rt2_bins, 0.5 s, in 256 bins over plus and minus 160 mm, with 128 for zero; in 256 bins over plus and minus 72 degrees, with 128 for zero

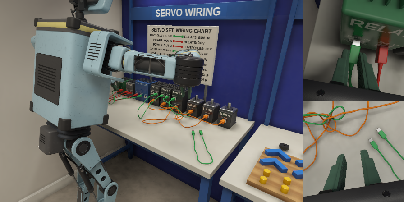R 396 -401 221, 31 5 -95, 14 -99 -1, 25. L 567 393 60, 55 -3 -83, -2 -100 2, 15. Base. Camera -538 -928 566, 72 60 -34, 64 -77 2

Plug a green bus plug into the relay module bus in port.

0 128 128 128 128 128 128 198 130 128 128 128 128 128 255 128 128 128
